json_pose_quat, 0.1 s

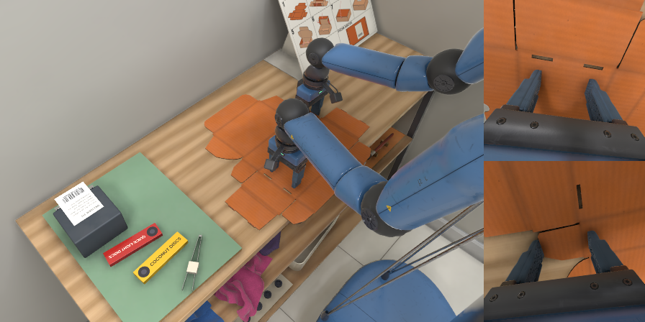R 568 -135 17, 0 6 -100, 1 100 6, 69. L 477 79 15, 0 0 -100, 100 -1 0, 68. Base. Camera 94 630 890, 44 -45 -78, -72 -69 -1
{"right": {"position": [0.568, -0.135, 0.017], "rotation": [0.000, -0.007, -0.999, -0.031], "gripper": 0.069}, "left": {"position": [0.477, 0.079, 0.015], "rotation": [0.000, -0.712, -0.703, 0.000], "gripper": 0.068}, "base": [0.000, 0.000, 0.000]}

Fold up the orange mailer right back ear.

{"right": {"position": [0.569, -0.129, 0.031], "rotation": [0.002, -0.007, -0.999, -0.036], "gripper": 0.068}, "left": {"position": [0.476, 0.080, 0.009], "rotation": [-0.001, -0.713, -0.701, 0.001]}}
